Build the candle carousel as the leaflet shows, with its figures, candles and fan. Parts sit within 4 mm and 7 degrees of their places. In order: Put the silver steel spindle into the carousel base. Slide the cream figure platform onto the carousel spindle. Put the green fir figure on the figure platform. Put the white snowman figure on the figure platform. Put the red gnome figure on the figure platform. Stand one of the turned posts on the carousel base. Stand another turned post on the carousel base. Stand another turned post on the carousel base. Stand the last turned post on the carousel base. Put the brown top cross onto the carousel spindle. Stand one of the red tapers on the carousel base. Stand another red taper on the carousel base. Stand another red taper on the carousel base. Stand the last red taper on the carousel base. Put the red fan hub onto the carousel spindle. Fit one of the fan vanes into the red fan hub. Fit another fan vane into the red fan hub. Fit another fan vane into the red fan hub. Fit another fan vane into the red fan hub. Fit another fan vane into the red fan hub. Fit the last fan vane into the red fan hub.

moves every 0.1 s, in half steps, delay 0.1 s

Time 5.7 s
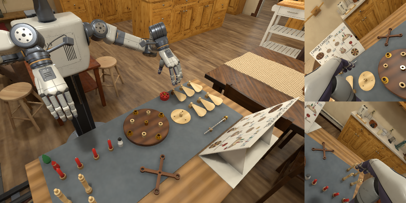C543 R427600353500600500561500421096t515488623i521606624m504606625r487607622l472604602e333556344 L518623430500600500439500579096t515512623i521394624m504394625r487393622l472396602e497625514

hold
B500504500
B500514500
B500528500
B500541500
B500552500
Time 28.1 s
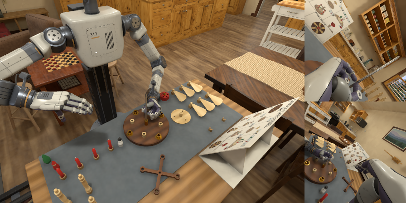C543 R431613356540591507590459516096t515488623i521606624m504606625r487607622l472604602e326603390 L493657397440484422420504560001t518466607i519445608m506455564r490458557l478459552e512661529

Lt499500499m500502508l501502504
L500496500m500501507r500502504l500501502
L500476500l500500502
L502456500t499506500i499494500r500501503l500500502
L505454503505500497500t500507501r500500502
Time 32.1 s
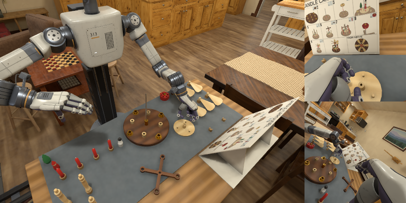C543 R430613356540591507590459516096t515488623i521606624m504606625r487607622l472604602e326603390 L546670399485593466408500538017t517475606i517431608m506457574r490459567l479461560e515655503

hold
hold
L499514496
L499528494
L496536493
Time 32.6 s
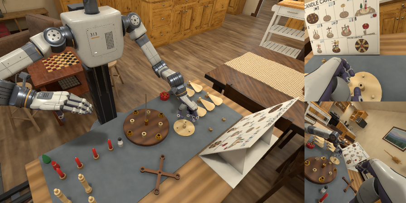C543 R430613356540591507590459516096t515488623i521606624m504606625r487607622l472604602e326603390 L546671399486593465407501538017t517475606i517431608m506457574r490459567l479461560e514656503

L496536493
L496534493
L496532493
L497520495
hold
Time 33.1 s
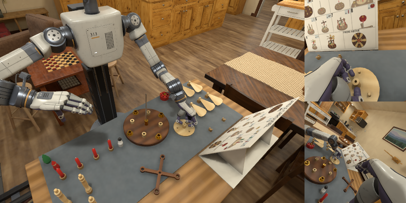C543 R430613356540591507590459516096t515488623i521606624m504606625r487607622l472604602e326603390 L545680397486593465407500538017t517475606i517431608m506457574r490459567l479461560e511657502

hold
Lt501495500i501505500
hold
Lt500496500i500505500
Lt500498500i501505500
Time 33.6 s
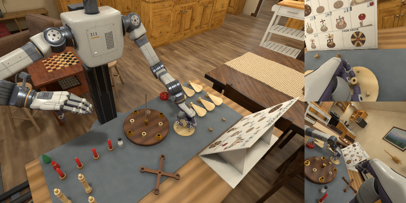C543 R430613356540591507590459516096t515488623i521606624m504606625r487607622l472604602e326603390 L545681397486593465407500538010t518472607i518435608m506457574r490459567l479461560e511658502

Li501505500
Lt500498500i501505500
Lt500497500i500505500
Lt500499499i500501499
Lt500499498i500503498m500500499r500500498l500500499
Lt500497498m500500497r500500497l500500497
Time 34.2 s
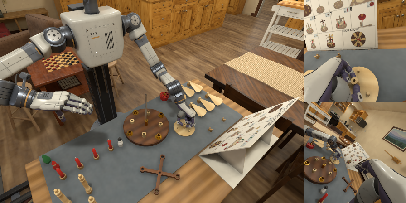C543 R430613356540591507590459516096t515488623i521606624m504606625r487607622l472604602e326603390 L545681397486593465407501538006t518469607i518441609m507457574r490459567l479461560e511658502

L500498500
L500488500t500497499i501504498m500500497r500500497l501500497
L500476500i501505498m500500497r500500497l501500498
L502470500m500500497l500500498
L500472500m500500497r499500497l500500498
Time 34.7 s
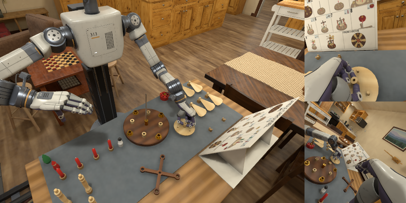C543 R431613356540591507590459516096t515488623i521606624m504606625r487607622l472604602e326603390 L545679397486593465407501538004t518468606i518440608m507456570r491460562l479461556e511657502

L500482500
Lm500500497r500499497l500499498
hold
hold
L490476500500504500500
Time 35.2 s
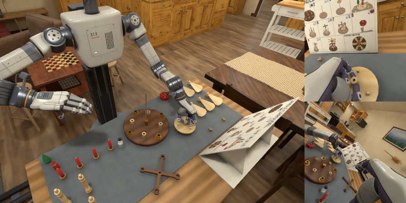C543 R431613356540591507590459516096t515488623i521606624m504606625r487607622l472604602e326603390 L545675397486593465407501538004t518468606i518440608m507456565r490459558l479460553e512656501

L480450500500508500500m500499499r499499499l500499499
L471424500500514500500e521482492
L464412501500516500500e524476487
L459400500500518500500
L459400500500520500500
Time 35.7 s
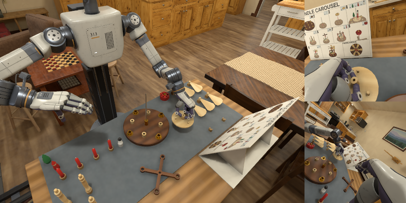C543 R431613356540591507590459516096t515488623i521606624m504606625r487607622l472604602e326603390 L539661397484593466411501545005t518468606i518440608m507455564r490458557l478459552e516653499

L459398500500520500500
L459400500500520498500
L459400498500518498500
L459400498500518500500
L453404499500520500500
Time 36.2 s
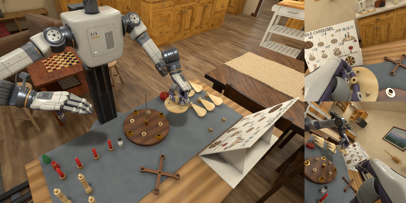C543 R431613356540591507590459516096t515488623i521606624m504606625r487607622l472604602e326603390 L528634397479593469420502560005t518468606i518440608m507455564r490458557l478459552e520645490

L443414499498522500500e512456461
L431438500498522500500e520458476
L418464500500520500500e509472482
L408492500500520500500e502488489
L402512502500520500500e497498495
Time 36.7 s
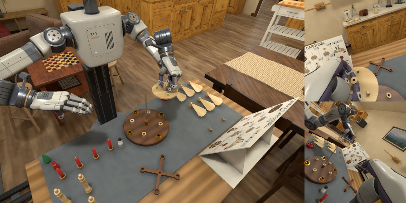C543 R431613356540591507590459516096t515488623i521606624m504606625r487607622l472604602e326603390 L512616397474593473432503574005t518468606i518440608m507455564r490458557l478459552e523634481

L414522501500516500500e498502498
L435518501500512500500e506494501
L465510501e509492504
hold
hold
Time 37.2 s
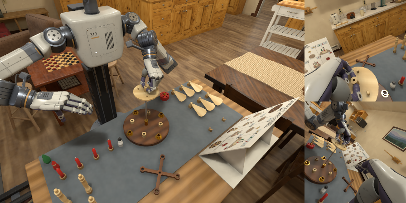C543 R430613356540591507590459516096t515488623i521606624m504606625r487607622l472604602e326603390 L492619398472593476442504582005t518468606i518440608m507455564r490458557l478459552e524633481

hold
hold
L500504500
L500508500498500498500
L500516500
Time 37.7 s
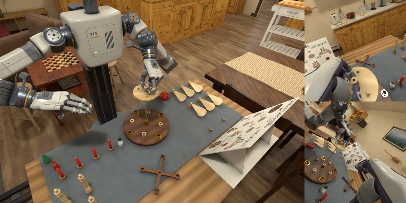C543 R430613356540591507590459516096t515488623i521606624m504606625r487607622l472604602e326603390 L492620398472593476442504582005t518468606i518440608m507455564r490458557l478459552e524633481

L500520500
L498524500
L500524500
L500528500
L500534500
